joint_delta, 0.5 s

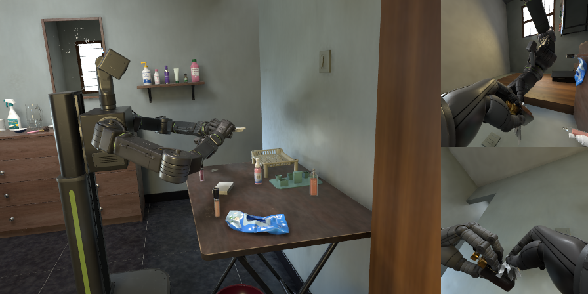R joints 70 44 -82 113 -60 -29 149, 553 16 1002, 51 82 -28, 40 6 91, 0, tips 13 34 105, 14 45 106, 5 36 58, -8 35 51, -18 34 46. L joints 66 55 -74 111 20 18 14, 528 37 980, 68 -67 -28, 35 64 -69, 14, tips 13 -24 104, 20 -50 106, 5 -50 106, -9 -36 47, -18 -35 43. Torso joints 591. Base. Camera 297 -1436 1252, 14 97 -22, 99 -16 -6

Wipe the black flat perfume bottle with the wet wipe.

R474520504518467496514500t500507498i501492498m500500500r500500500l500500500 L501500500499498501498486t502481494i498508497m500509496r500501500l501501501 B500500500
